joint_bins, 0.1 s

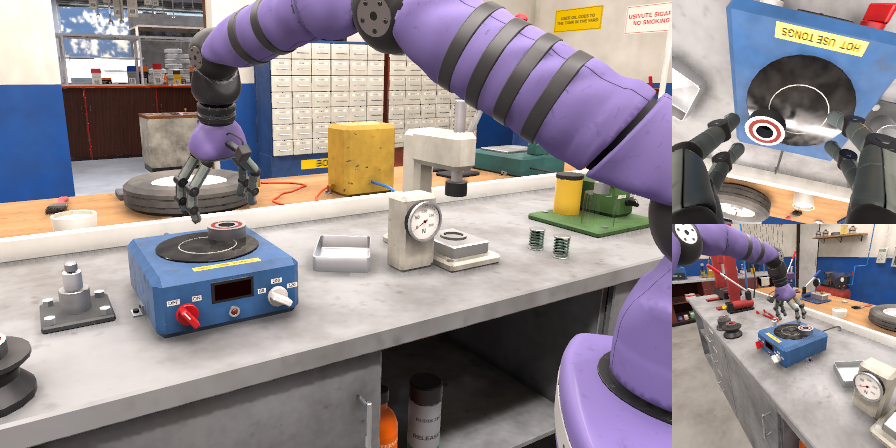R joints 11 54 -20 52 7 62 -82, 707 -281 184, 16 -25 -96, 54 83 -12, 92, tips 18 -54 147, 18 54 147, -18 54 147, -18 -54 147. Torso joints 573. Camera 259 547 391, 27 -93 -26, -96 -28 0

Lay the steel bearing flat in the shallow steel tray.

139 133 134 118 134 130 118 186 128 128 128 128 128 128 128 128 128 128 128 128 128
